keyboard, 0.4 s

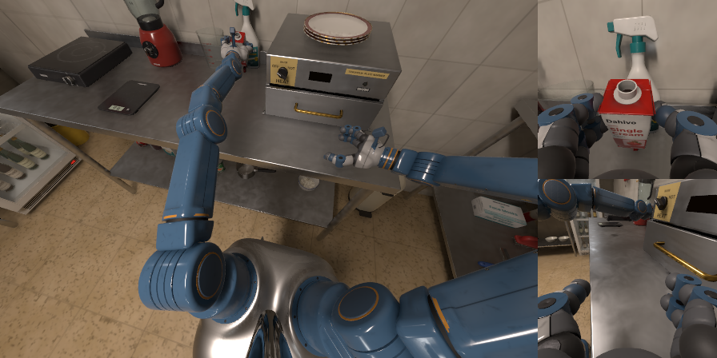R 212 407 369, -81 21 55, 56 0 83, 85, tips 0 -55 116, 15 53 117, -15 53 117. L -131 347 877, 5 0 100, 100 3 -5, 47, tips 0 37 116, 15 -34 117, -16 -32 117. Camera 494, 0 85 52, 100 0 0

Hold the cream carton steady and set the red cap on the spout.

L> w2 i1 x15
